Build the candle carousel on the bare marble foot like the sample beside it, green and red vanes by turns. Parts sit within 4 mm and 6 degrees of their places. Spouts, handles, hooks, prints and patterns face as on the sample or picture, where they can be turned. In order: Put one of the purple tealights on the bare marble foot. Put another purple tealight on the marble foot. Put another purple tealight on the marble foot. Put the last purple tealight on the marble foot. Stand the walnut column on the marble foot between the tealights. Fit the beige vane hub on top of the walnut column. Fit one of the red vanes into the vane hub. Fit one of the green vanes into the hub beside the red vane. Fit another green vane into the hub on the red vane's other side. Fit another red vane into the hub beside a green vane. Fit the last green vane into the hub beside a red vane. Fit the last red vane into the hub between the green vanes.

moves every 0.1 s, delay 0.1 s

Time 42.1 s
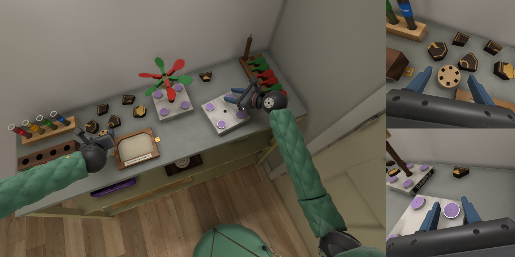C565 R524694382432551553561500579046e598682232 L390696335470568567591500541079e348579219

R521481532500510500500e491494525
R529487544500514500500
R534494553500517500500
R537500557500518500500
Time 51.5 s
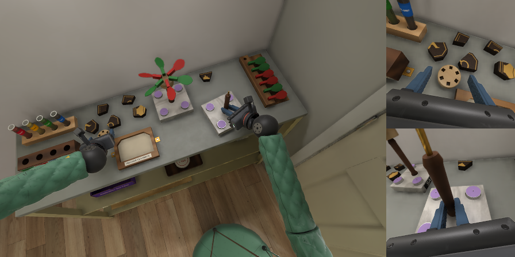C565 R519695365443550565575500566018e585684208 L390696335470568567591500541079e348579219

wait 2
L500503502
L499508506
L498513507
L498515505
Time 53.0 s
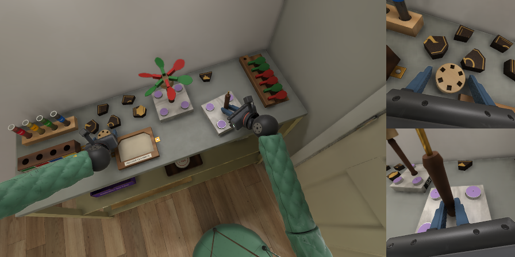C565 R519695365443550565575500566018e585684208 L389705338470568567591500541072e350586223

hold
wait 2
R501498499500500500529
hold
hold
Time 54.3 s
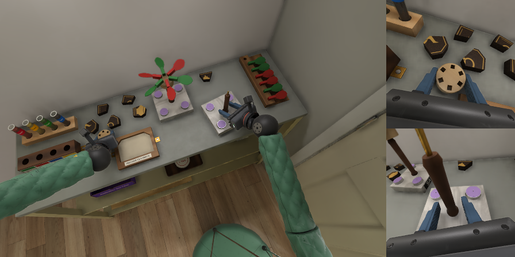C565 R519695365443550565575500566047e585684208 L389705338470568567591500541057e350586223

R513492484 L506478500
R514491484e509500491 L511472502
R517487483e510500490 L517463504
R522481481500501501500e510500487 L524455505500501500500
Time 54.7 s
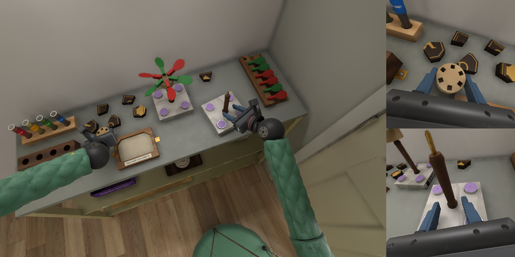C565 R524693360443550565575500566047e588684203 L391698339470568567591500541057e349582222

R528472479501502501500e510501483 L530449506
R534465474e514500481 L535447506500502500500
R536462473501501500500e516499481 L540450506500503500500
R537461473501502501500e516499483 L544453506501503500500
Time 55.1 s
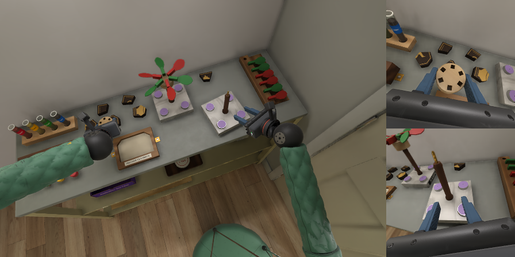C565 R535682351444549567577500564047e594684195 L403678342471568567592500539057e348577222

R537462474 L548458506501504500500
R537462475501501501500 L552461507500504500500
R535463477501501500500 L555467507500505500500
R534465477e518498491 L558471507500506500500
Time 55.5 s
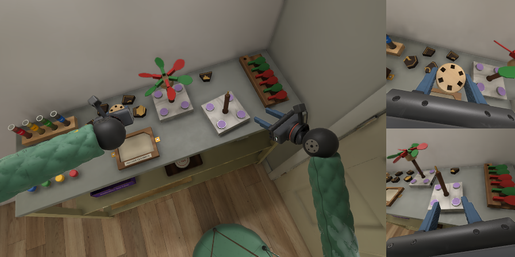C565 R550667341445548568578500563047e603684187 L422661345475568569594500534057e349578227

R532467479500501501500e519498493 L559476505500506500500e514516534
R530470481501501501500e518498494 L560480504500506500500
R524476484e514498497 L563485504500507500500
R518482488e510499500 L564489504500507500500
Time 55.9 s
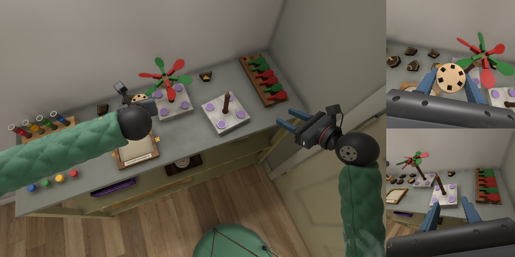C565 R564653332446547570579500561047e611683182 L446651348480568571596500526057e355585241

R510490494500501500500e504500503 L564491505501507499500
Re500501504 L563494505501507499500
L563496506500508500500
L562497507500508500500
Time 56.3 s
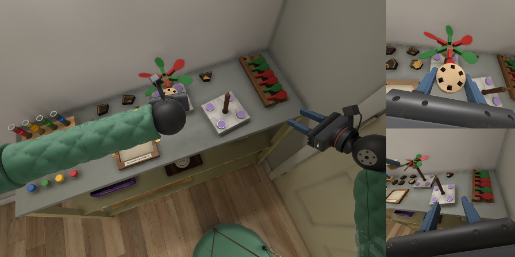C565 R568649330446547570579500561047e614682181 L472647351488568573599499516057e366596258

L560499508500507500500
L559502509500506500500
R501498498 L556506511500506500500
L552509513501506500500
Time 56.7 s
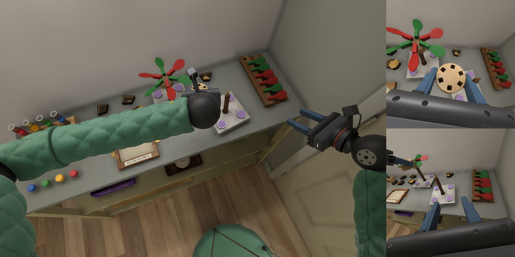C565 R568649330446547570580500561047e614682181 L497648355495568573600500506057e381606275

L547514516501506500500
L541518517500505500500
L528517515
L518514512500502499500
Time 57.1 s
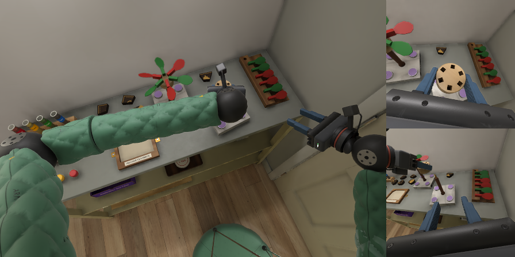C565 R568649330446547570579500561047e614682181 L516654362501568574600500499057e396613286

L508507506
hold
hold
hold
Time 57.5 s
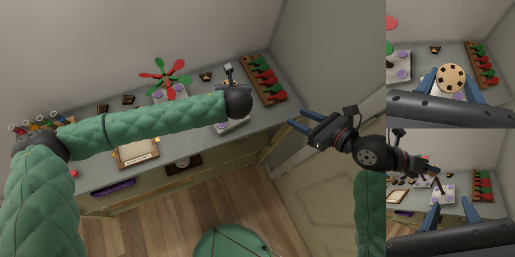C565 R568649330446547570579500561047e614682181 L521658366503568574600499497057e400615288

hold
hold
R501500499
R501500499
R501500499
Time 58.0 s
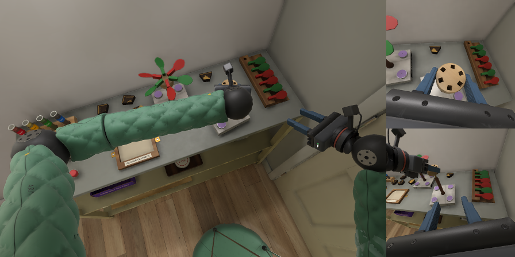C565 R568649330446547570580500561047e614682181 L521658366503568574600499497057e399615288

hold
hold
L501501499500500501500
L502505499
L502507499501500501500
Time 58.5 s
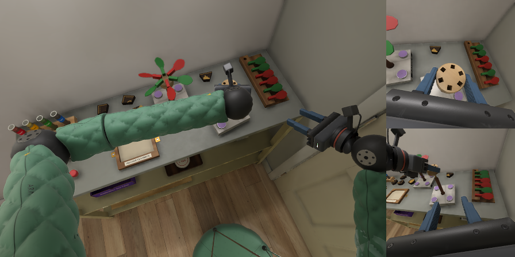C565 R568649330446547570579500561047e614682181 L520659366503568573600500497057e400615288

L501508499
L501509498
L500513497
L500517498
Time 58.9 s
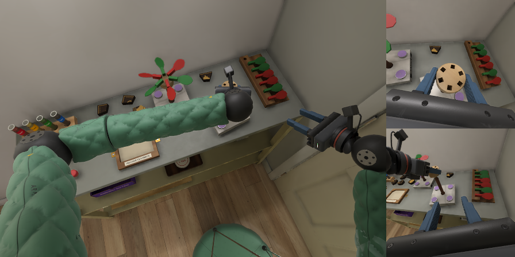C565 R568649329446547570579500561047e614682181 L521661366502566575600500497057e400616287

L499521499
hold
hold
L499522500
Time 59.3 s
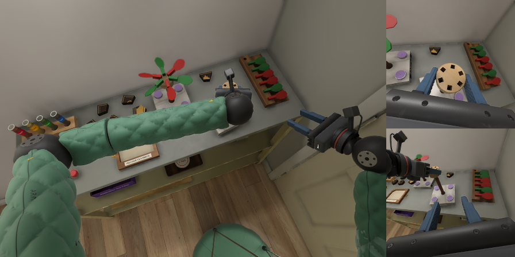C565 R568649329446547570579500561047e614682181 L521661366502564577600500497057e400617287

hold
L499521499
R501498500 L499517499
L499512500
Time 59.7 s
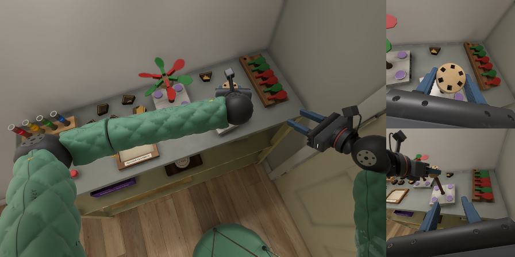C565 R568649329446547570579500561047e614682181 L521661366502564577600500497057e401617287

L499507500
L499501500
L500496499
L500492498
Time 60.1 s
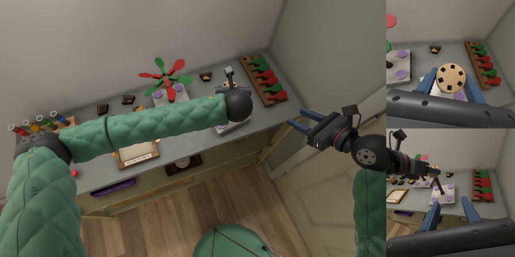C565 R568649330446547570579500561047e614683182 L521661366502567574600500497057e400616287

L501491497
hold
L501497498
hold
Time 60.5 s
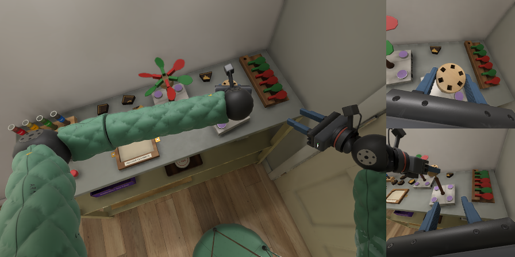C565 R568649330446547570579500561047e614682181 L521659366502567574600500497057e400615288

hold
L501501500
L501503500499500500500
L500506500
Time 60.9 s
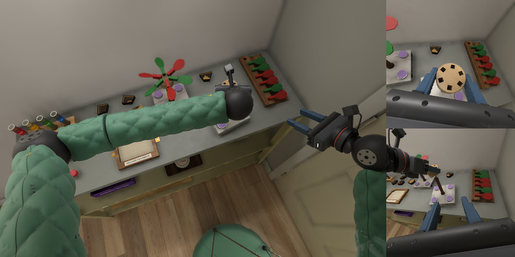C565 R568649330446547570579500561047e614682181 L521659366502567574600500497057e400615288

L500508499
L501510498
L502511497
L501510497
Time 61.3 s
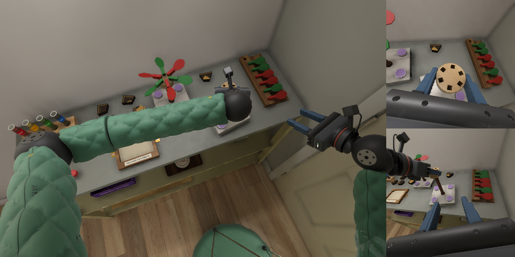C565 R568649330446547570579500561047e614682181 L521663366502568573600500497057e400617287

L501509498
hold
hold
hold
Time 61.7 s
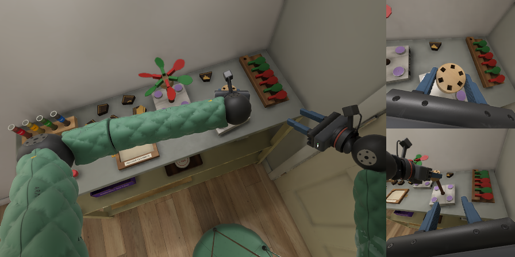C565 R568649330446547570579500561047e614682181 L521666366502568573600500497057e401618286

L501500499500500500522
hold
hold
hold
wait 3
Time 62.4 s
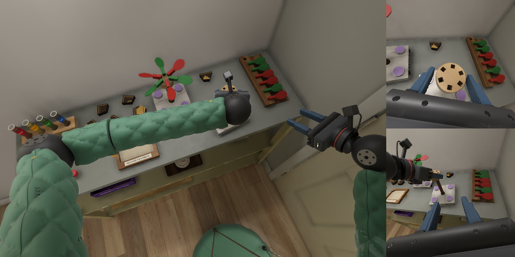C565 R568649330446547570579500561047e614682181 L521667366502568573600500497079e401618286

hold
hold
hold
L500494493
L500489486
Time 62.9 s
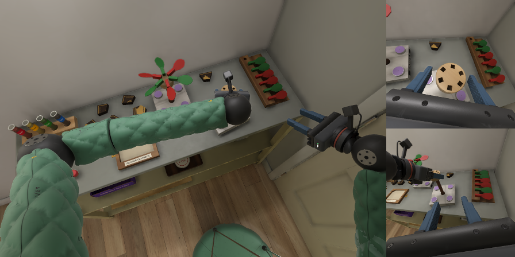C565 R568649330446547570579500561047e614682181 L521666366502568573600500497079e401618286

L500488483499499500500
L501489485497498500500
L502491486493495500500
L504492485488491501500
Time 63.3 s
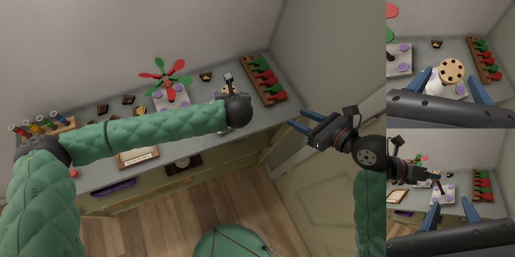C565 R568649330446547570579500561047e614682181 L520663360501569572600500498079e400618286

L509493484482486500500e524503517
L514493483478481498500e533508519
L520497485477476496500
L525502489478473494500
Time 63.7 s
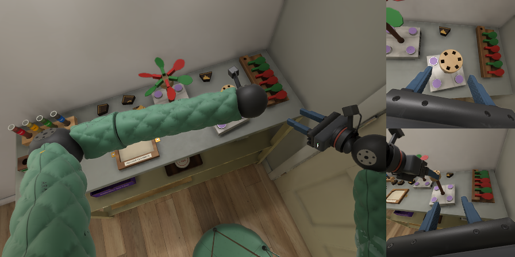C565 R568649330446547570580500561047e614682181 L523660354491584554599500517079e408619291

L530507497481470493500
L533512503484469493500e550519512
L537518510488468492500e547509516
L539522516491467492500e543500519
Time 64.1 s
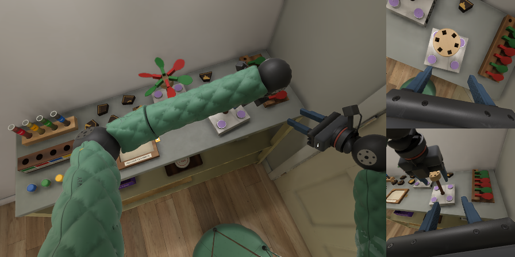C565 R568649330446547570580500561047e614682181 L535663353485596522583500556079e428629296

L542526521494466492500e548507513
L542527524496466493500
L541529523496467492500
L539529524497466491500
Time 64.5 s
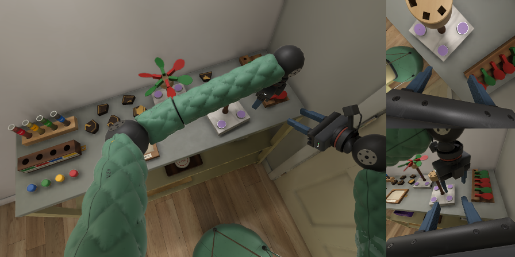C565 R569649330446547570580500561047e614682181 L552674362489599505547501588079e447633302

L535530523499466489500
L530529522500467488500
L523528520501469487500
L517525518503472486500
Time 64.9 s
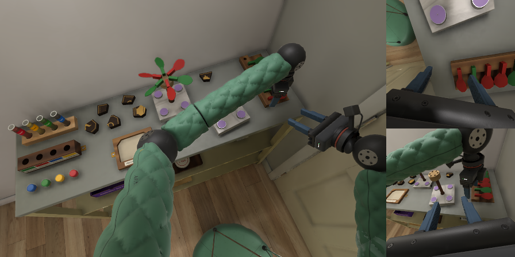C565 R569649330446547570580500561047e614682180 L567687372503600499500501600079e465642297

L509519513504479488500
L503512509503486492500
L500505504502493495500
L499500501502498498500
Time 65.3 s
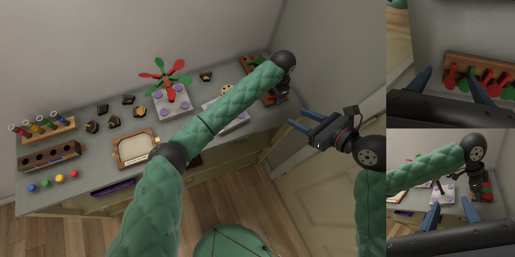C565 R569649330446547570579500561047e614682180 L573695378518598505469501595079e469649291

hold
hold
hold
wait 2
L497498498
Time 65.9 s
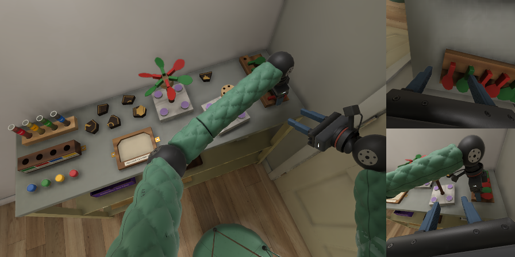C565 R569649330446547570579500561047e614682180 L573696379520598507467500594079e469650290

hold
hold
hold
L499499499500500500460
L499499499500500500460
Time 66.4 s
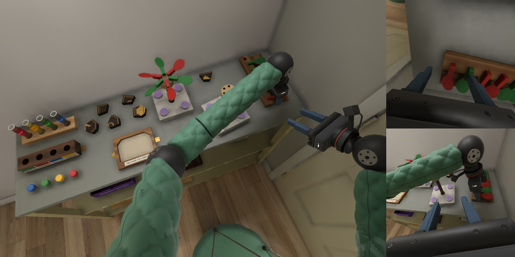C565 R569649330446547570579500561047e614682180 L572696379520598507467500594079e469650290

L499499499500500500460
L499498499500500500475
hold
hold
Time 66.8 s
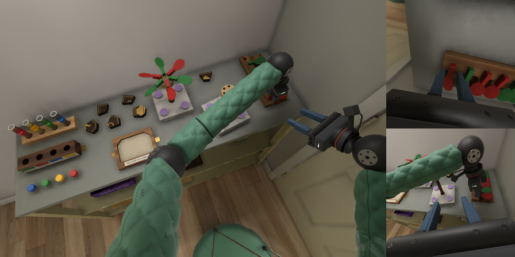C565 R569649330446547570579500561047e614682180 L572696379519598506467500594026e469650290

hold
hold
L499506500
L500513500
L500511500
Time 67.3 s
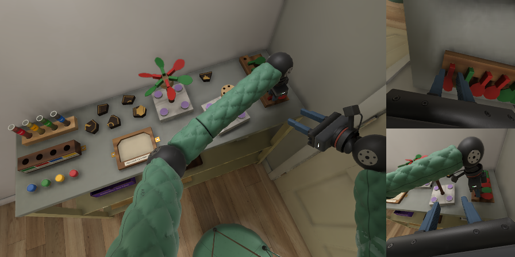C565 R569649330446547570579500561047e614682180 L572698379519598506467500594026e469650290

hold
L499498499
hold
hold
